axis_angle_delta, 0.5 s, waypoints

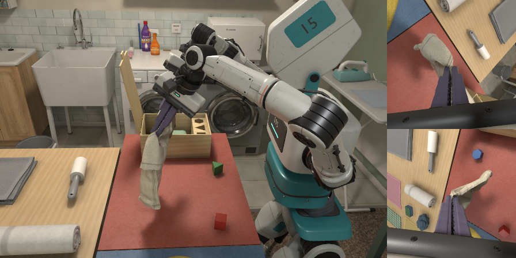R 527 -4 336, 47 20 -86, -85 -16 -50, 3. L 534 150 336, 44 -16 -88, 80 -36 47, 4. Base. Camera 446 893 773, -2 -87 -50, -100 0 3

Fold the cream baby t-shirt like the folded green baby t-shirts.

right position: 1.9 -0.1 1.8; rotation: -0.28 -0.44 0.85 3.6; gripper: 0.0
left position: 0.2 0.2 1.7; rotation: -0.37 -0.18 0.91 10.7; gripper: 0.0
